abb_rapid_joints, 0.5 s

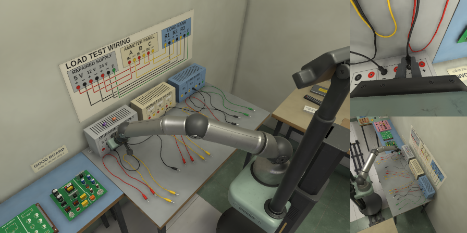R joints -46 62 -27 62 22 31 25, 718 391 860, 50 12 -86, 0 99 14, 10. Torso joints 493. Base. Camera -112 799 1868, 51 -54 -67, -73 -68 -1
MoveAbsJ [-46.2,62.0,-27.5,62.2,22.3,30.8,24.8], vmax, fine, tool0;
g_MoveTo 10.3;
Set_torso [493.0];
Set_base [0.0,0.0,0.0];

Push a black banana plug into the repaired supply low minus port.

MoveAbsJ [-45.4,63.0,-27.3,60.0,22.2,32.0,24.8], vmax, fine, tool0;
g_MoveTo 0.3;
Set_base [0.0,0.1,0.0];
